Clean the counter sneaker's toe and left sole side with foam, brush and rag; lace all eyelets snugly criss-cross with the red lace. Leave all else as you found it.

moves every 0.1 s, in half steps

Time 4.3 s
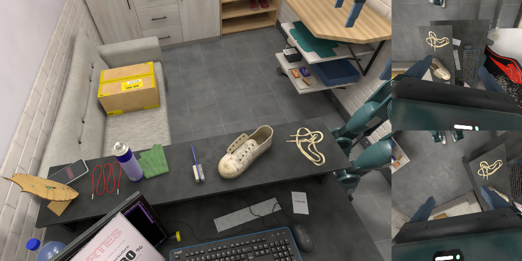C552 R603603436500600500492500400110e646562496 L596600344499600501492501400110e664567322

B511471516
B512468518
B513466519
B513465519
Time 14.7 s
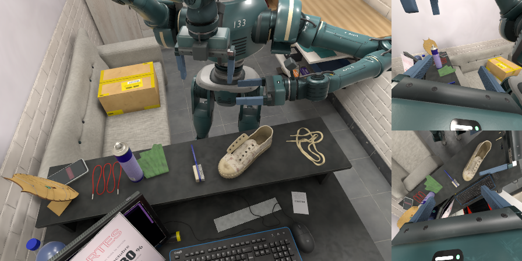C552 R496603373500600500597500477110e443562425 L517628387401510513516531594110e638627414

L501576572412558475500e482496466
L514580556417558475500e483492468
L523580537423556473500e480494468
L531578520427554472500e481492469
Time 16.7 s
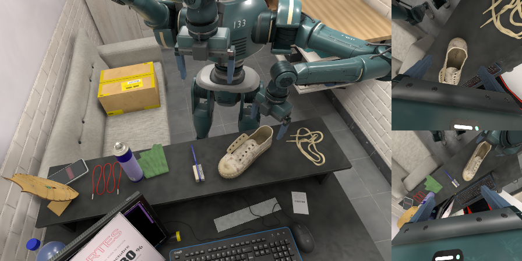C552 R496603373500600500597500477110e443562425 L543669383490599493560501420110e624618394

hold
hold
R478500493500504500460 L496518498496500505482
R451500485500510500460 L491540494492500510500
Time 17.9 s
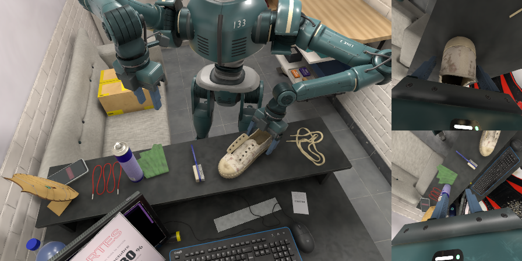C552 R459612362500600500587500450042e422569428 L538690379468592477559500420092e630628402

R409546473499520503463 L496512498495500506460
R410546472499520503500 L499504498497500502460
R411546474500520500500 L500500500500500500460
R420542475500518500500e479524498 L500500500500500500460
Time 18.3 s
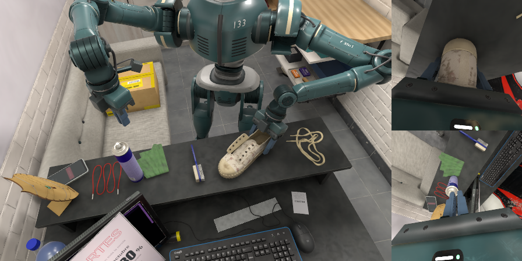C552 R437623356500600500577500436001e415576427 L537692379464590474559500419067e631629403

R436532481500514500500e487516499 L502500499500500500460
R458522488498508501500 L500500500500500500490
R479512495498504501500 L500500500500498500490
L500500500500498500490
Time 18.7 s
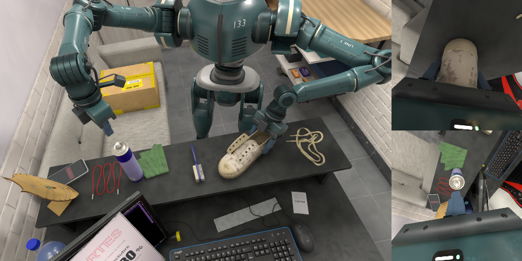C552 R426628353500600500573500431000e412579427 L538692379464590474559500420066e631629403

L500500500500500500500
R502498499
hold
R500500500
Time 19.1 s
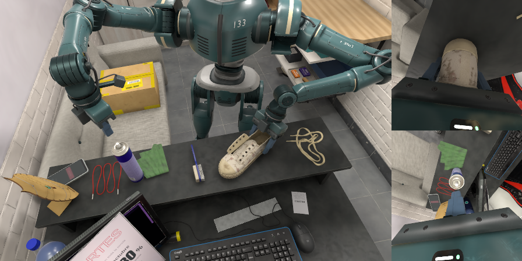C552 R426628353500600500572500431000e413579427 L538692378464590474560500420066e631629403

hold
hold
L500476500
L496452501
L472434502498502504500
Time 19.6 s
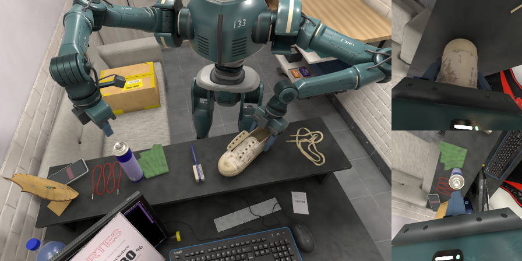C552 R426628353500600500572500431000e412579427 L537686379465590474560500420066e631628403

L446432506496504505500e469486458
L420446507495506506500e437494434
L400468511493506507500e416502422
L394480512493506507500
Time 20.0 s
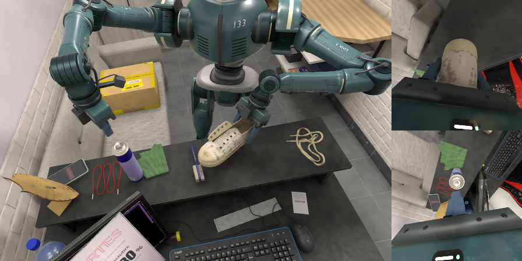C552 R426628353500600500572500431000e412579427 L519676381461588472556499417066e618626389

L394480515493508507500
L395480514493508507500
L394480512494508509500
L394478512494508509500
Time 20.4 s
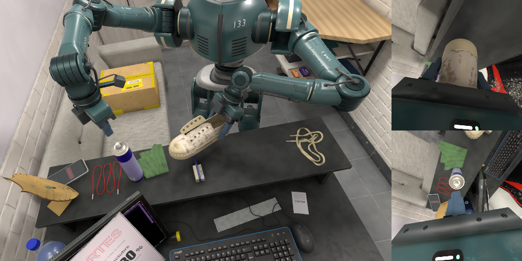C552 R426628353500600500572500431000e412579427 L496673384455585471552498414066e595628377

L395478514493506507500
L395478514493506507500
L395480514494508509500
L395478514492508510500
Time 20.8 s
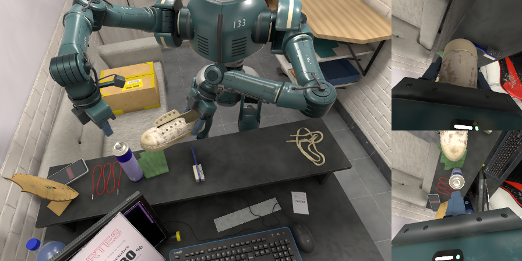C552 R426628353500600500572500431000e412579427 L476669387451582470548497412066e572628373

L395478514491508508500
L394478512493506507500
L396480511494506509500
L397480513494508509500
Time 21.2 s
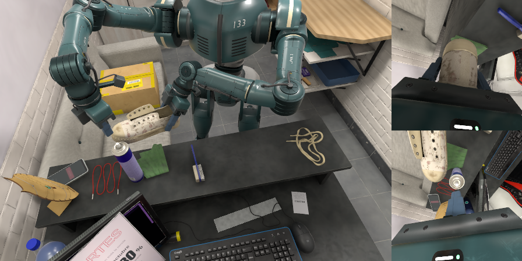C552 R426628353500600500572500431000e412579427 L453665391445578469544495410066e551626375

R500502500 L396478511493508507500
R501514502 L400468496491508508500e426492527
R504530502 L410456479492508510500
R504540502 L433446456494508509500
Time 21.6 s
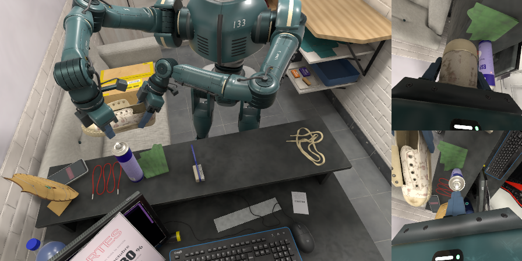C552 R427633353500600500572500431000e412580427 L430657390439573469538493408066e535624380

R504544502 L455440441494506509500
R504538502502500499500 L471448444495504506500
R504530502 L484464460496502505500
R501520502 L494480480
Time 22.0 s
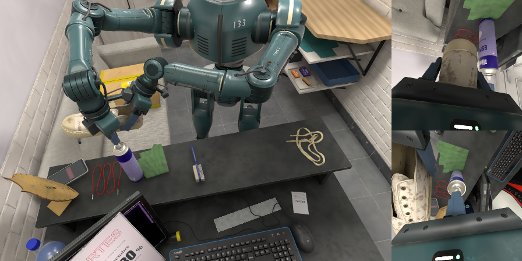C552 R427640353500600500572500431000e410583426 L424648380436571469536492407066e532619381

R500516500
R500514500
R500516500
R500520500 L507502500
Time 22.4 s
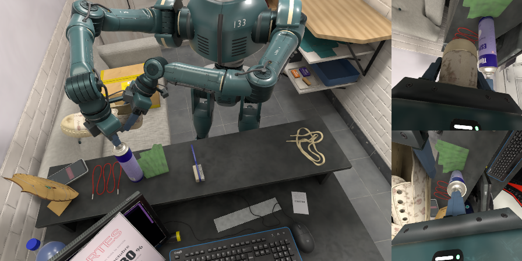C552 R427642353500600500572500431000e409584426 L424647380436570469536492407066e533619381

R500524500 L511504502498500501500
L517506503
L519508506
L521508505
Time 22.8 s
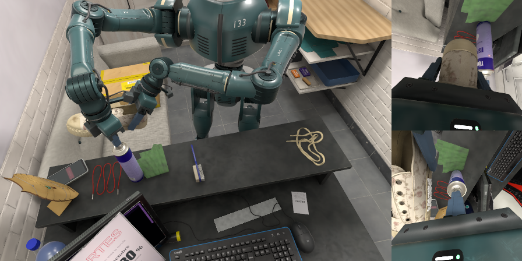C552 R427642353500600499572499431000e409584426 L428649382436570468536491407066e536619380

R501518502 L518508505
R500504500 L511504502
R500492500
R500492500
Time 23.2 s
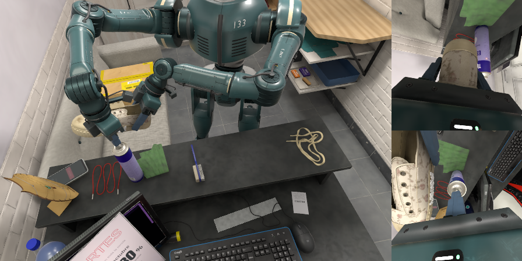C552 R427641353500600501572500431000e409584426 L430650382436570469536491407066e538620379

L498496501499502503500
hold
hold
L510500508514496503500
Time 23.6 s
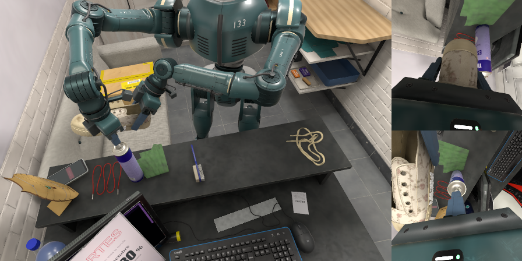C552 R427641353500600500572500431000e409584426 L430650382435570469535491407066e538620379

L520500515527494503500
L527496518534494503500
L527496518534494503500e520524494
L525498519534492503500
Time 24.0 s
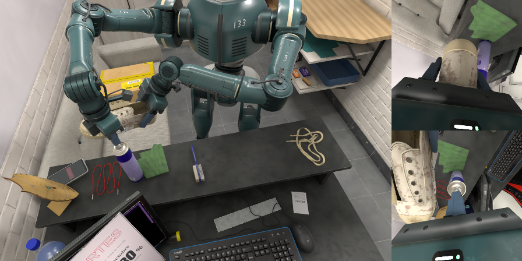C552 R427641353500600500572500431000e409584426 L436650386436575485540516410066e543624377

L525498519534492503500
L526496521537494504500
L526496521537494504500
L525496519534494503500
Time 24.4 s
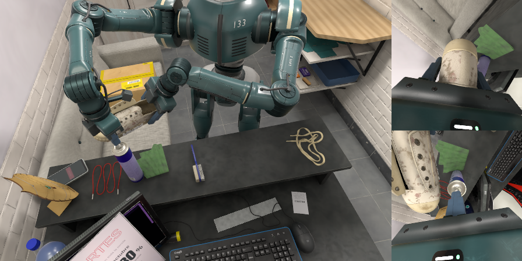C552 R427641353500600500572500431000e409584426 L442649390435576502544540420066e548629376

L525496519534494503500
R501498502 L523494518531494503500
L520496515527494503500
R500502500 L511496509516496501500
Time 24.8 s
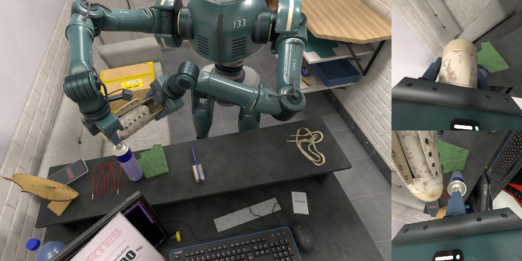C552 R427640353500600500572500431000e409584426 L447649394434573516547557433066e553634375

R500510500
R500516500
R500518500e500500500
R500520500
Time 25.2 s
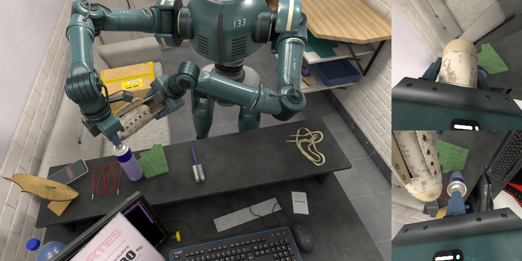C552 R427642353500600500572499431000e409584426 L447648394434574517547557433066e553634375

R500524500 L501500497499500503500
hold
R500518500
R500504500
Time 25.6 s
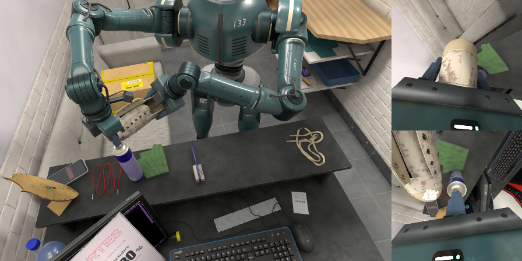C552 R427642353500600500572500431000e409584426 L447648394434573517547558433066e554634375

R500492500
R500492500
hold
hold
